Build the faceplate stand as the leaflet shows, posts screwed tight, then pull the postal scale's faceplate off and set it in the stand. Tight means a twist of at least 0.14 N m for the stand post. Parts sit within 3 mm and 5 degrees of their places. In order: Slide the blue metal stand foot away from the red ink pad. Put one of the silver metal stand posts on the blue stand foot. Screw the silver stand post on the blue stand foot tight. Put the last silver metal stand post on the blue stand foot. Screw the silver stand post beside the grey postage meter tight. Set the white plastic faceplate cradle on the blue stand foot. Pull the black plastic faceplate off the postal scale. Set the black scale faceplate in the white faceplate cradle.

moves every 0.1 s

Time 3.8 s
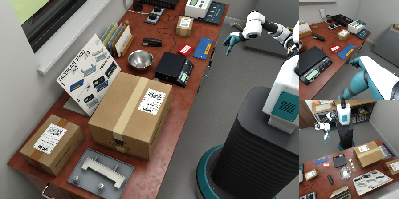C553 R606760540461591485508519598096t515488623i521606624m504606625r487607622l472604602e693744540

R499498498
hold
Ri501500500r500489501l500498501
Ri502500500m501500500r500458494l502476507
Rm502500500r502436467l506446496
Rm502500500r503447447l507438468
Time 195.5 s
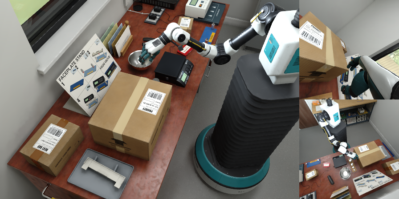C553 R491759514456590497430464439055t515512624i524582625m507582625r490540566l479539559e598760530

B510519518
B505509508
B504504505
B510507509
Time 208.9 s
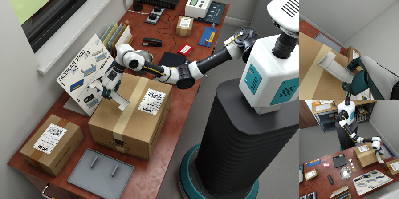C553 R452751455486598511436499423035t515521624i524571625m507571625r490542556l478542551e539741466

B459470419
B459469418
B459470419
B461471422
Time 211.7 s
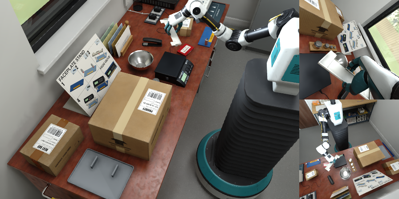C553 R532758577486597520406493467035t516521624i524571625m506571626r490543556l478542551e620751547

R540513535501504501500
R540513535501504499500
R539512534501503498500
R540513535501504497500
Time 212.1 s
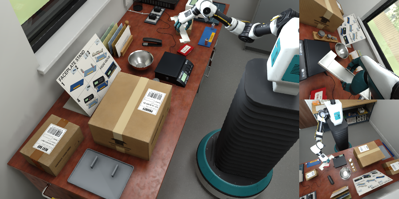C553 R548764592489597522404495472035t516521624i524571625m506571626r490543556l478542551e642750563

R540513534500505496500
R541513535499506496500
R540512535499506495500t499521495m500489496
R540513535499507495500
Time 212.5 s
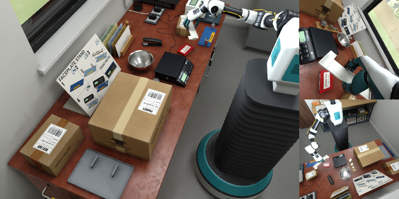C553 R563769604495598521402500479035t516521624i524571625m506571626r490543556l478542551e662738576

R539513534498508495500
R540514535497510494500
R539514535496512494500
R539515536496513495500
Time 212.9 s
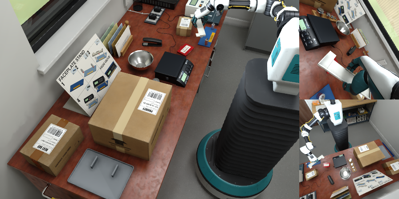C553 R579775618505598517401507492035t514521624i524571625m506571626r490543556l478542551e674720584

R539514536496515497500
R539514535496516499500
R537514534495517500500e492443510
R534514534496518501500e486462506
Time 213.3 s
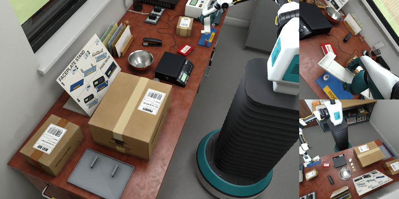C553 R596783635511599507402509516035t514521624i524571625m506571626r490543556l478542551e675697589

R533512532496519501500t502521495e496491501
R528509525497516501500e507513498
R521506516497511501500
R513502508
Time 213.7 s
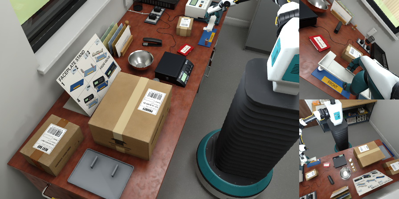C553 R606788645510600500407509535035t514521624i524571625m506571626r490543556l478542551e676699589

R506499501500502500500
hold
hold
hold
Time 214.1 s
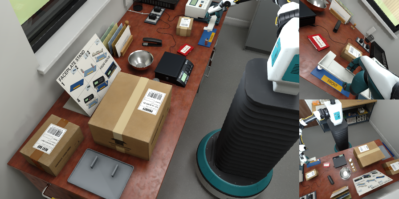C553 R606788645510600501407509535035t514521624i524571625m506571626r490543556l478542551e677699588

R501497497
R501498497
R502506497
R502516496500501499500
R501522495
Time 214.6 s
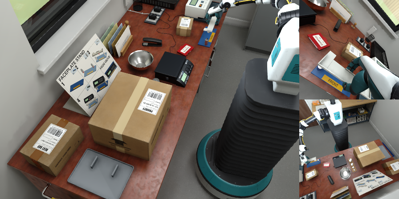C553 R607791645510599500407509536035t514521624i524571625m506571626r490543556l478542551e679709586

R500520495500501498500
R500512496
R500504497
hold
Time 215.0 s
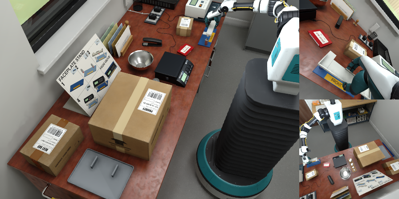C553 R607798644512599500408511536035t514521624i524571625m506571626r490543556l478542551e679720583

hold
hold
R501499499501500501500t503521495
R501501499502501501500
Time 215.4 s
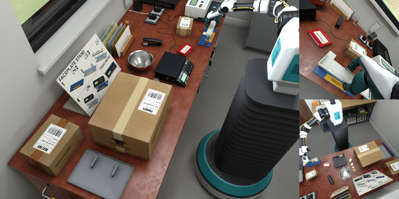C553 R607798644512599500407511536035t515521624i524571625m506571626r490543556l478542551e679720583

R500503498503501501500
R500503497503500501500
R500503497503500501500
R501503498503501501500
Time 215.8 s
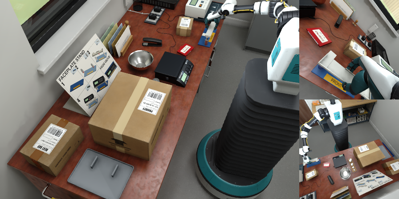C553 R606800644510599504408508538035t516521624i524571625m506571626r490543556l478542551e680721582

R500504498503501501500
R500504499
R500504499
R500504498
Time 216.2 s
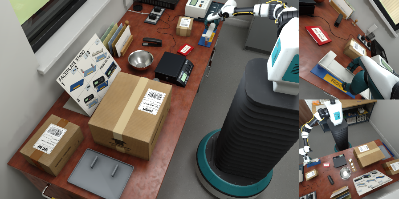C553 R606802644509599507408506538035t516521624i524571625m506570625r490543556l478542551e680724581

R501505498t500521495
R500498499
hold
R500498499
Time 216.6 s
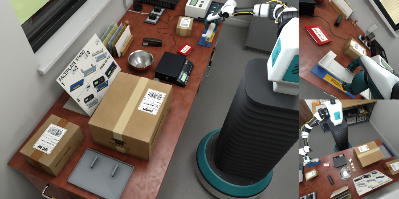C553 R606802644509599506408506538035t515521624i524571625m506570625r490543556l478542551e680724581

hold
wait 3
R500499499
R499499499
R499499498
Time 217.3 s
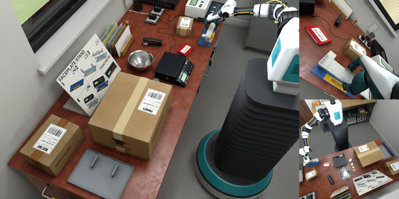C553 R606802644509599506408506538035t515521624i524571625m506571625r490543556l478542551e680724581

R500499497
hold
R501500497
hold
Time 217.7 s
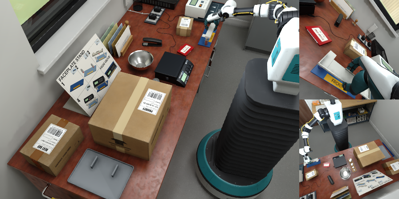C553 R606802644509599506408506538035t515521624i524571625m506571625r490543556l478542551e680724581

R502498498
R502498499
R502499499
R502500500
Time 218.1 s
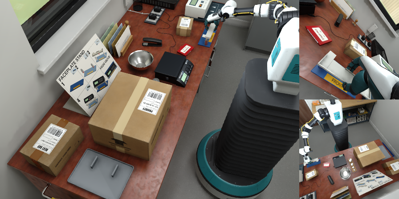C553 R607803644509599506408506538035t515521624i524571625m506571625r490543556l478542551e680724581

R502500501
R501500501
hold
R500499500
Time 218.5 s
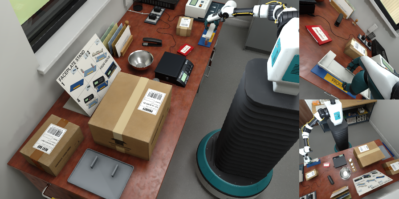C553 R607803644509599506408506538035t515521624i524571625m506571625r490543556l478542551e680725581

R499498500
R499499500
R500499499
hold
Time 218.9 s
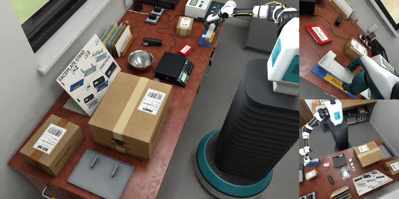C553 R606804644509599506408506538035t515521624i524571625m506571625r490543556l478542551e679726580

R501498499
hold
hold
R501498499
R502498499500499500500
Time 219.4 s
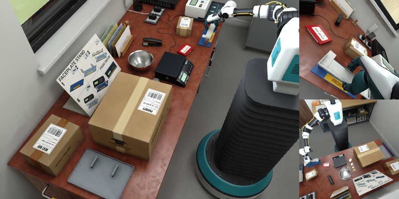C553 R607804644509599506408506538035t515521624i524571625m506571625r490543556l478542551e680726580

R503499498500498500500
R503499498500497500500
R503500498
hold
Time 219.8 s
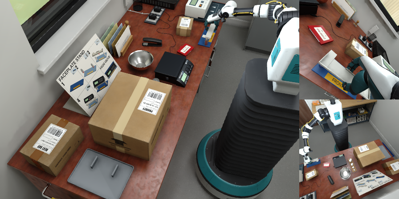C553 R607804644509599507407506535035t516521624i524572625m506571625r490543556l478542551e680725581

R501500499500501499500
R500499499500503499500
R500499499500503500500
R499499500500503500500
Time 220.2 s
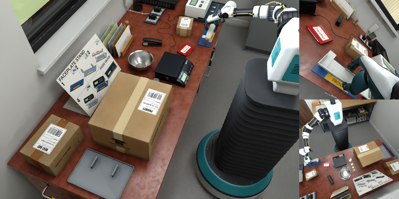C553 R607804644509599506407506537035t515521624i524571625m506571625r490543556l478542551e680726580

R499499500501503500500
R498499500501503500500
R498499500
hold
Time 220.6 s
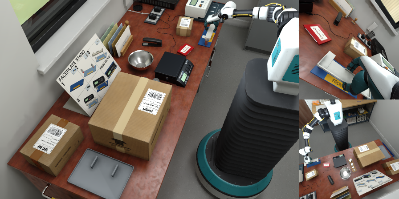C553 R606805644509599506409506541035t515521624i524571625m506571625r490543556l478542551e679728580

R500499500500499500500
R501499500500498500500
R502498499500498500500
R502498499
